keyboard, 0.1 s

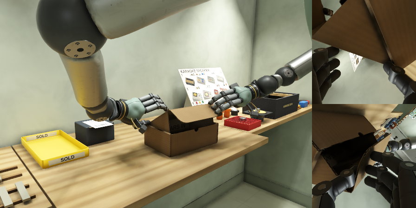R 215 177 846, -91 33 -25, 1 -60 -80, 4, tips 0 -12 142, 23 19 146, 0 9 143, -23 6 142. L -10 195 822, 65 25 71, -57 78 25, 73, tips 0 42 145, 23 -49 147, 0 -49 146, -23 -48 146. Base. Camera 321, 0 19 98, 100 0 0

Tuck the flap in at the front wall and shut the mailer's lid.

R> d5 r1 s7 k6 l5 x4 thumb 0 -4 2 index 0 3 2 middle 0 2 2 ring 0 2 1 L> z29 thumb 0 2 0
